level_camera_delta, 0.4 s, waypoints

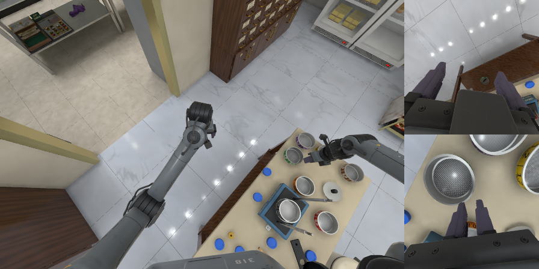R 583 831 172, -1 100 0, 99 1 11, 19. L -5 653 248, 0 100 0, 99 0 11, 94. Base. Camera 913, 0 93 36, 100 0 0

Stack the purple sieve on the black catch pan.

R507514600501471499500 L500500500500500500500 B500500500
